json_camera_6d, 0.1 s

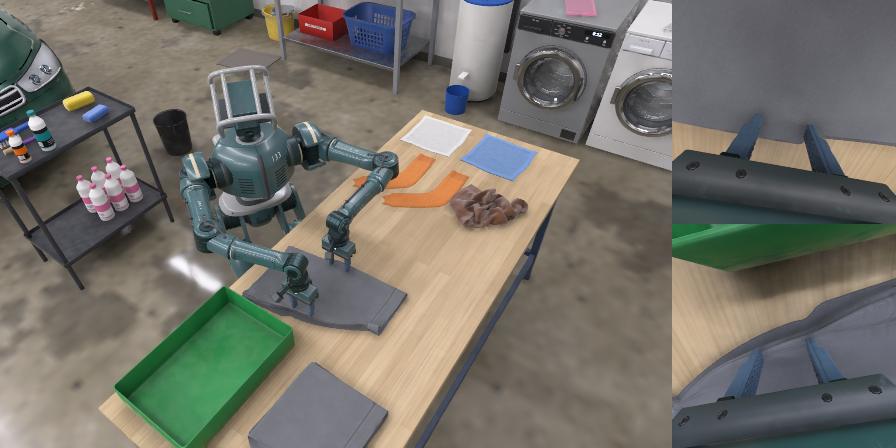R -108 275 1613, 5 72 69, -83 -36 44, 56. L 12 144 1747, 3 72 69, -83 -37 43, 55. Base. Camera 1350, -4 -72 -69
{"right": {"position": [-0.108, 0.275, 1.613], "rotation": [-0.561, 0.590, -0.581, -0.827, -0.357, 0.435], "gripper": 0.056}, "left": {"position": [0.012, 0.144, 1.747], "rotation": [-0.563, 0.588, -0.580, -0.826, -0.371, 0.425], "gripper": 0.055}, "base": [0.000, 0.000, 0.000]}

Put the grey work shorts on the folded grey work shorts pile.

{"right": {"position": [-0.108, 0.277, 1.615], "rotation": [-0.561, 0.590, -0.582, -0.827, -0.357, 0.435], "gripper": 0.056}, "left": {"position": [0.012, 0.146, 1.749], "rotation": [-0.561, 0.589, -0.582, -0.827, -0.369, 0.424], "gripper": 0.055}, "base": [0.000, 0.000, 0.000]}
